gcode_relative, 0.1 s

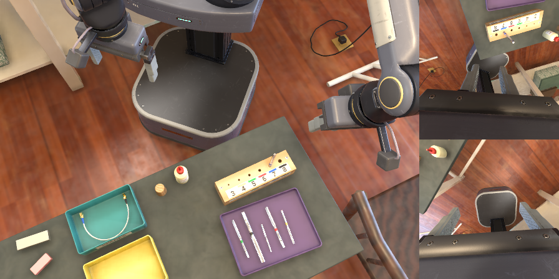R 443 52 228, 0 0 -100, 0 -100 0, 110. L 427 454 212, -9 -30 -95, 46 -86 22, 36. Camera 773 356 877, -34 -13 -93, -34 94 -1

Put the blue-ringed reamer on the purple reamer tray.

T2 G91 G1 X0.9 Y0.6 Z-4.3 A-1.9 B1.1 C3.2 S36.4
